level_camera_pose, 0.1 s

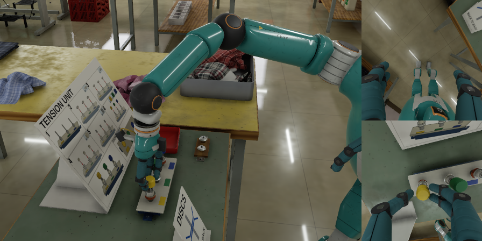R -79 631 746, -1 100 0, 30 0 95, 30, tips 0 -25 146, 12 22 146, -12 22 146. L 349 450 517, 0 100 0, -63 0 77, 126, tips 0 75 145, 12 -74 147, -12 -74 147. Camera 734, 0 52 85, 100 0 0
R480658436499600500530500595030t500500500i500500500m500500500 L587613379500600500437500577126t500500500i500500500m500500500

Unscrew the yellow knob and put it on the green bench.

R480658437499600500528500596025t500505499i500497500m500497500 L587612379
